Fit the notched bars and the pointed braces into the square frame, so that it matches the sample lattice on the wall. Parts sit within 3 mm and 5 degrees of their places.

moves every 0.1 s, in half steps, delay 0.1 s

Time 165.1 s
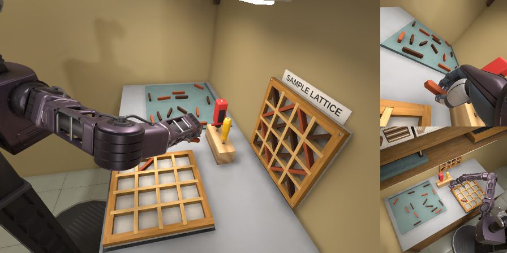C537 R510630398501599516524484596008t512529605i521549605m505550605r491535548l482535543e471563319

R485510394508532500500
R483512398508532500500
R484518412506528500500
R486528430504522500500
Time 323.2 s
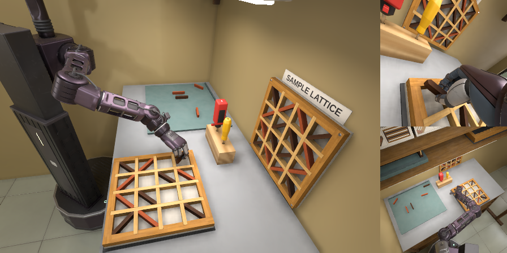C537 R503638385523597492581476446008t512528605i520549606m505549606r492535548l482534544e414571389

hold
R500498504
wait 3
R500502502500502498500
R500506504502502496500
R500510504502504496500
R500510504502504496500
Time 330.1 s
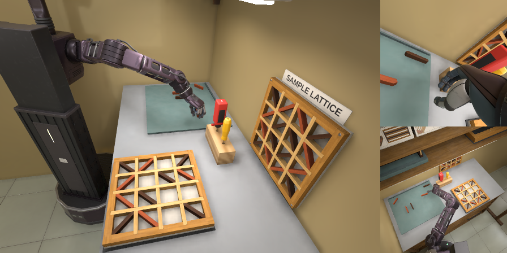C537 R519630445502600500595498470019t513523604i520555605m505556605r492534555l482533550e438557430

hold
R498498518500496500500
R499498533500492500500
R502500554500484500500
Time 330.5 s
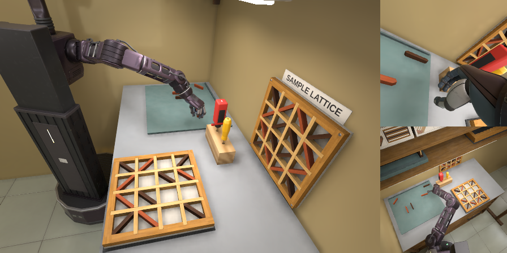C537 R519630445502600500596498471019t513523604i520555605m505556605r492534555l482533550e438557430

R504500573500480500500
R505500597500472500500
R505500612500468500500
R506500620500466500500
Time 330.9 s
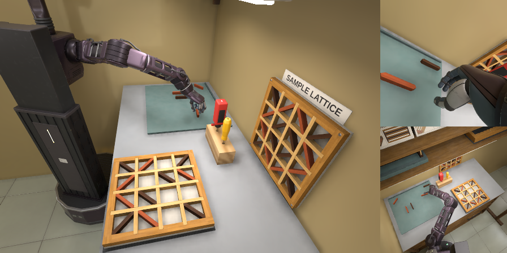C537 R520630458502600501599498483019t513523604i520555605m505556605r492534555l482533550e441557433

R505500622500466500500
R505500624500464500500
R505500622500464500500
R505500622500464500500
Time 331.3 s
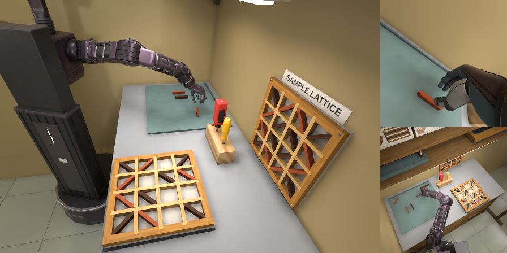C537 R521631482502600501600498507019t513523604i520555605m505556605r492534555l482533550e448559441

R505500622500466500500e539530556
R505500622500466500500e538536560
R507500623500466500500
R505500622500464500500
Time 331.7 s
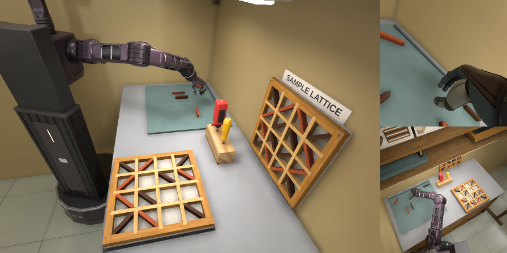C537 R523631506501600501595499531019t513524604i520555605m505556605r492534555l482533550e456564452

R505500622500464500500
R506502620500466500500
R505504622500466500500
R504506618500466500500
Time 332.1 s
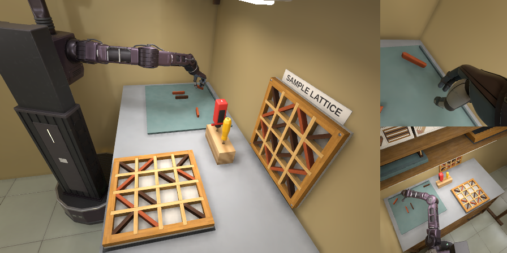C537 R524631530500600500585500553019t513524604i520555605m505556605r492534555l482533550e462571467

R504508610500468498500
R503510595500472498500
R503512577500478498500
R502512548500486498500
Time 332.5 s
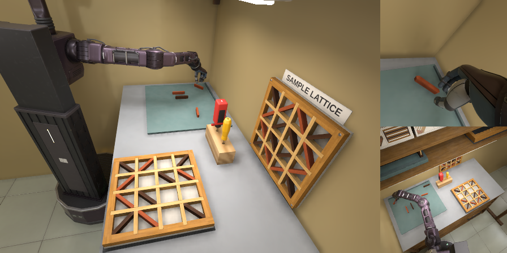C537 R526633552500600500571500570019t513524604i520555605m505556605r492534555l482533550e464579487

R500512527500492498500
R498508510
hold
hold
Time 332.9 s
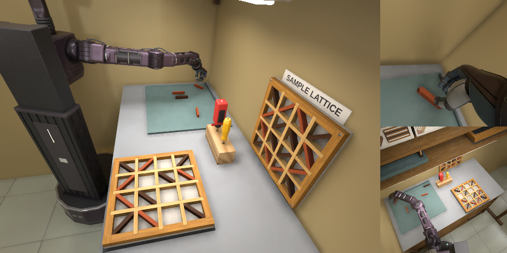C537 R526635559500600500566500575019t513524604i520555605m505556605r492534555l482533550e463582495

hold
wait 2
R497498497
hold
hold
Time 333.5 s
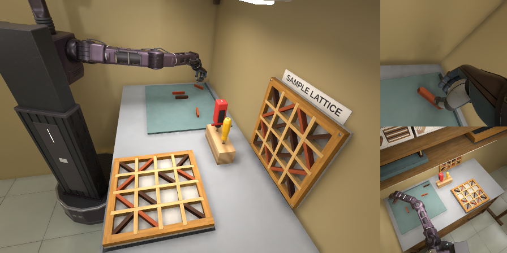C537 R526636559500600500566500575019t513524604i520555605m505556605r492534555l482533550e463582495

hold
R496510499
R497522497498500500500
R498532498
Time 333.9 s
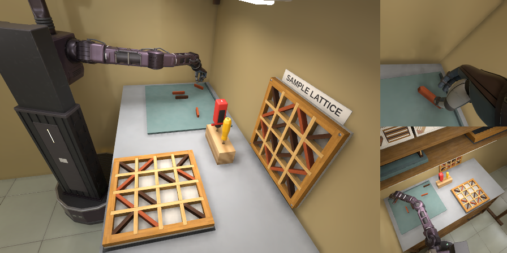C537 R526637558500600500566500575019t513524604i520555605m505556605r492534555l482533550e463582495

R498534498
R496532499
R496526499500500500500
R496518499
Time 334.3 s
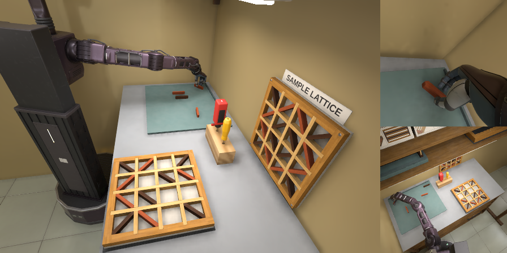C537 R526644558500600499566500575019t513524604i520555605m505556605r492534555l482533550e463585497

R498512500
hold
hold
hold
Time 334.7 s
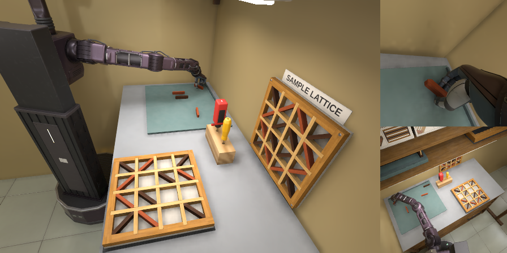C537 R526646558500600500566500575019t513524604i520555605m505556605r492534555l482533550e462586498

Rt500504500i500496500m500495500
R496498499
Rt500504500i500496500m500495500
Rt500504500i500496500m500495500
Rt500504500i500496500m500495500
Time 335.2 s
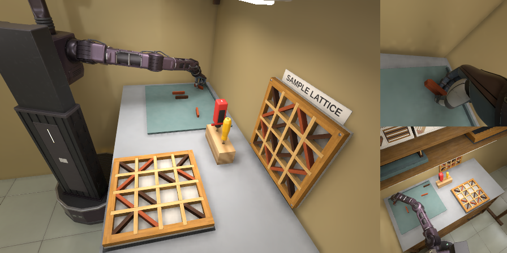C537 R526646558500600500566500575011t513527605i520551605m505551605r492534555l482533550e462586498

Rt500501499i499500500m500499499
Rt500506498i499499499m500498498r500500499l500500499
Rt500509497i499498499m500497498r500500497l500500498
Rt500508498
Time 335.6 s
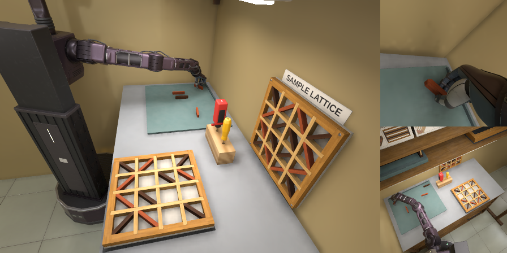C537 R526646558500600500566500575009t513528604i520550605m505550605r492534555l482533550e462586498

Ri500497499r500500498l501500498
Rt500506498m500496498r500500498l501500498
Rr500500498
R496496499
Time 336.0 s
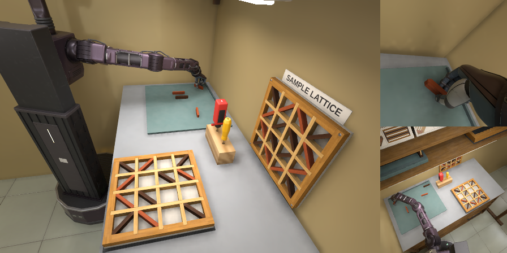C537 R526646558500600500566500575008t513529604i520550605m506549605r492534552l483533547e462586498

R496484499r500500498l500500498
R496470499
R497450493500502500500
R498438483502504500500
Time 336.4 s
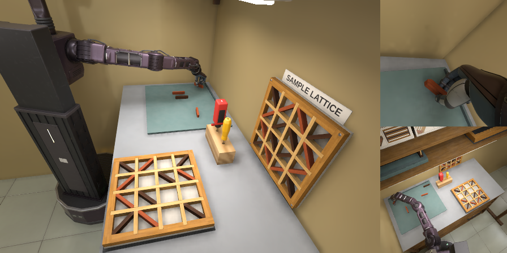C537 R526643558500600499566500575008t513528604i520550605m506549605r492534550l482533545e463585497

R499424459504512499500t501507498r499501499l500501499
R500422436505520497500
R502422418505526495500
R501426414507528495500
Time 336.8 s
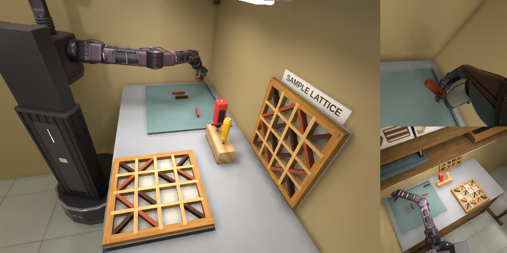C537 R527628549502600502573498568008t513528604i520550605m506549605r492535549l482534544e464578485

R502430410507530495500e488466409
R500436408507530495500e484474416
R501438406506532493500
R503440406506532493500
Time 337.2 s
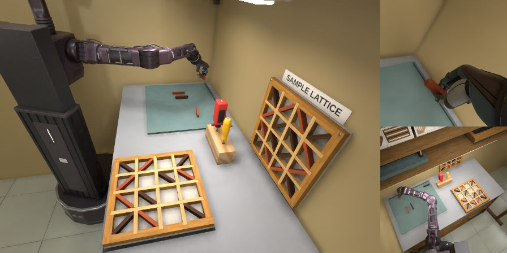C537 R528615531506600506585491551008t513528604i520550605m506549605r491535549l482534544e462571467

R503440406506532493500
R503442406506532493500
R501440406504532493500
R503440406504532493500
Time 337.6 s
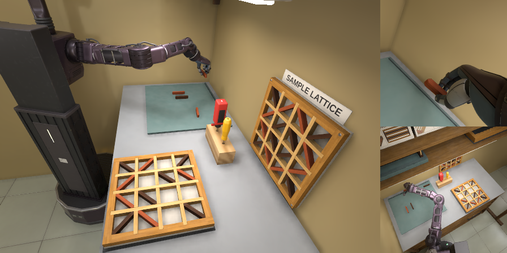C537 R529603512513599508594485530008t513528604i520550605m506549605r491535549l482534544e456566452

R502444410504530493500
R503446415502530492500
R502454429502526492500
R501462443501520494500
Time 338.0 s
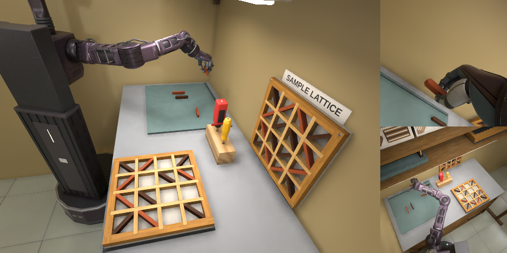C537 R530592494520598507597479510008t513528604i520550605m506549605r491535549l482534544e450561442

R501474461501514496500
R499482475500508498500
R498492489
R498496498498502500500
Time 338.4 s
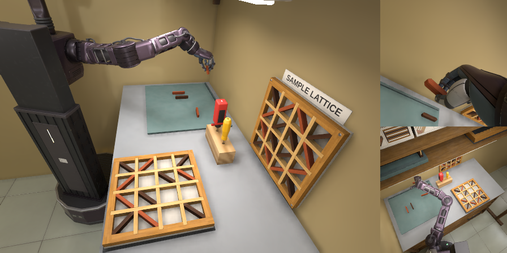C537 R530588486523597506597477501008t513528604i520550605m506549605r491535549l482534544e447559439

hold
hold
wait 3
R499500506
hold
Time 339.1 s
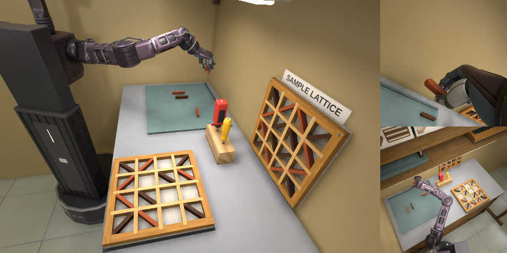C537 R530587486523597505597477501008t513528604i520550605m506549605r491535549l482534544e446559439

hold
hold
B500500499
B497499490
B492497474
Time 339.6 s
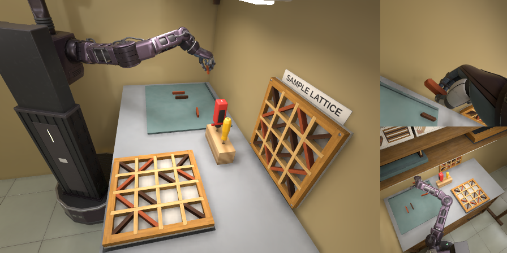C537 R531588487523597505597477501008t513528604i520550605m506549605r491535549l482534544e447559439

B485495456
B481493442
B478492435
B478492434
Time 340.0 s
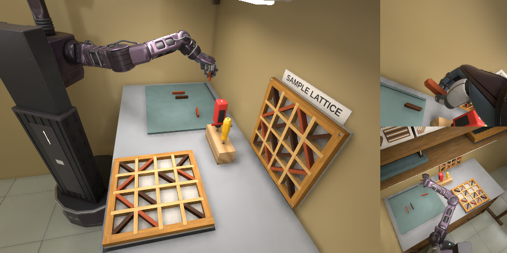C537 R532588461524597502597477490008t513528604i520550605m506549605r491535549l482534544e443559423

B480494440
R496498506 B484495451
B490496467
R498500508500500500500 B495498484
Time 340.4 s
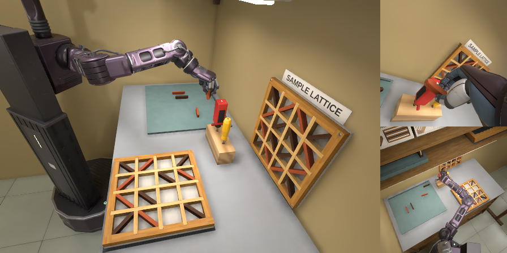C537 R527588420524597499594477474008t513528604i520550605m506549605r491535549l482534544e433559398

R503500508 B497497486
B494492473
B490487455
B487484441
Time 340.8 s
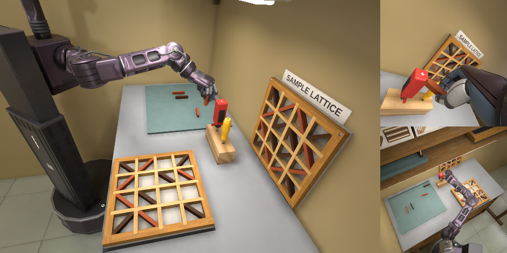C537 R525587408524597497592477468008t513528604i520550605m506549605r491535549l482534544e430559390

B485482434
B485481434
B487484442
B490488454
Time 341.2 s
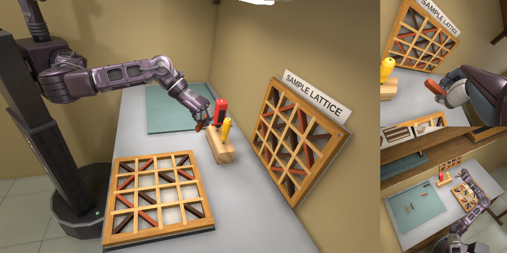C537 R517588367523597494585477453008t513528604i520550605m506549605r491535549l482534544e420559368

B494493472
hold
hold
hold
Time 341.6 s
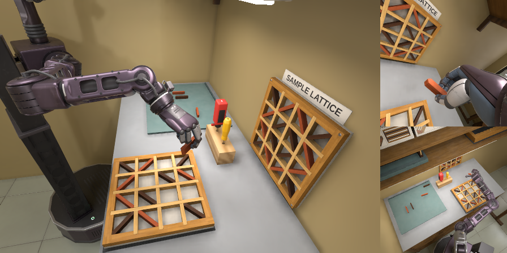C537 R509588348522597492580477445008t513528604i520550605m506549605r491535549l482534544e413559357

hold
hold
hold
hold
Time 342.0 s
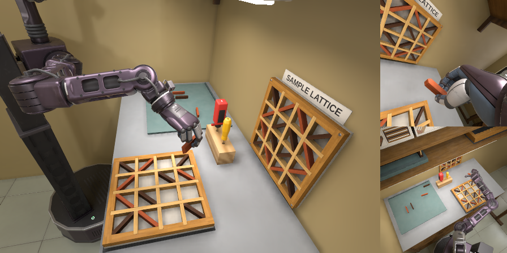C537 R509588349522597491580477445008t513528604i520550605m506549605r491535549l482534544e413559357

hold
E507500
E529500
E558500
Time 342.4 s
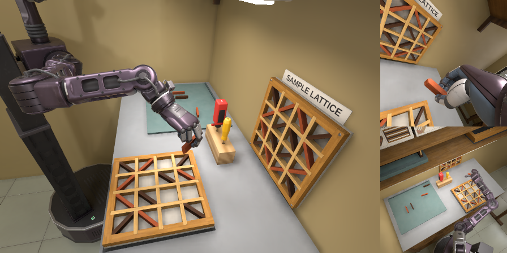C537 R509588349522597492580477445008t513528604i520550605m506549605r491535549l482534544e413559357

E580500
E580500
E558500
hold
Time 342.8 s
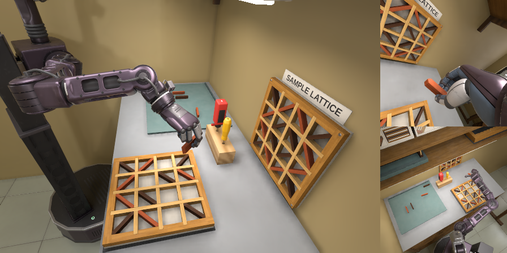C537 R509588349522597492580477445008t513528604i520550605m506549605r491535549l482534544e413559357

hold
hold
hold
hold
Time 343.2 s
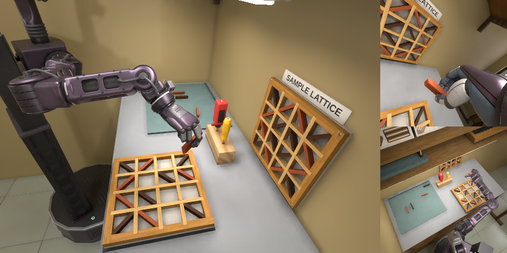C537 R509588349522597492580477445008t513528604i520550605m506549605r491535549l482534544e413559357

hold
R500512504
R500526504
R500546504
R500562502
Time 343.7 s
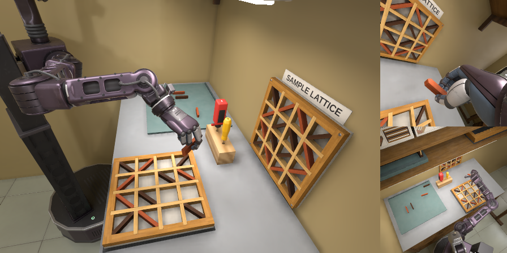C537 R509591349522597491580477445008t513528604i520550605m506549605r491535549l482534544e413560357

R502584504
R502598504
R502608506
R502608506
